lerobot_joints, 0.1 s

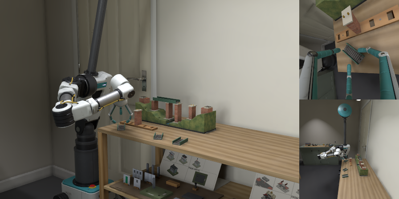R joints 87 51 -67 128 -64 82 -53, 310 -19 862, -38 46 -80, 52 -61 -60, 67, tips 0 -40 199, 35 20 199, -35 20 199. Torso joints 164. Camera 1770 -1704 1390, -59 79 -18, 80 60 0
{"j1.pos": 87.1, "j2.pos": 50.7, "j3.pos": -66.5, "j4.pos": 128.4, "j5.pos": -63.7, "j6.pos": 82.3, "j7.pos": -53.4, "grip.pos": 39, "thumb_x.pos": 0.0, "thumb_y.pos": -40.0, "thumb_z.pos": 199.2, "index_x.pos": 34.5, "index_y.pos": 20.2, "index_z.pos": 199.2, "middle_x.pos": -34.9, "middle_y.pos": 20.1, "middle_z.pos": 199.4, "t1.pos": 163.9}

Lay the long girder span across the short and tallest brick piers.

{"j1.pos": 86.6, "j2.pos": 50.4, "j3.pos": -66.9, "j4.pos": 128.4, "j5.pos": -64.3, "j6.pos": 82.0, "j7.pos": -53.5, "grip.pos": 39, "thumb_x.pos": 0.0, "thumb_y.pos": -39.8, "thumb_z.pos": 199.2, "index_x.pos": 34.7, "index_y.pos": 20.4, "index_z.pos": 199.3, "middle_x.pos": -34.7, "middle_y.pos": 20.0, "middle_z.pos": 199.5, "t1.pos": 163.9}
